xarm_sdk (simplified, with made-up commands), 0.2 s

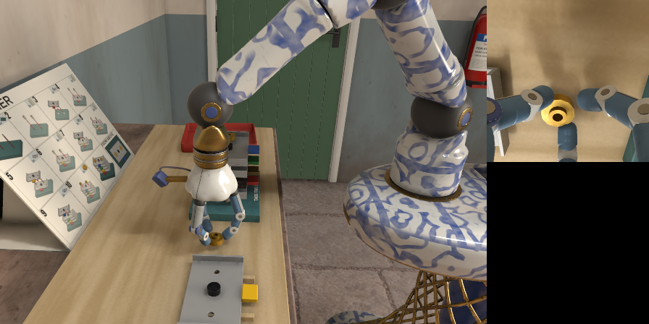R 514 174 42, 1 0 -100, -44 -90 0, 28, tips 0 -22 147, 15 9 145, -22 12 148. Base. Camera 440 758 487, 3 -89 -45, -100 -4 2
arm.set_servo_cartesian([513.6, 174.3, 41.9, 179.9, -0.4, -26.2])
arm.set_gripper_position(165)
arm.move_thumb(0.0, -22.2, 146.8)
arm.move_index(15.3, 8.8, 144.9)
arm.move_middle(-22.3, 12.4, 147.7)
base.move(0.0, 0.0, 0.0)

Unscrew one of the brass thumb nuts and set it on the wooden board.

arm.set_servo_cartesian([509.7, 168.0, 47.7, 180.2, 0.1, -18.2])
arm.set_gripper_position(71)
arm.move_thumb(0.0, -18.1, 145.5)
arm.move_index(14.9, 9.2, 144.9)
arm.move_middle(-17.5, 7.2, 145.9)
base.move(0.1, 0.0, 0.0)
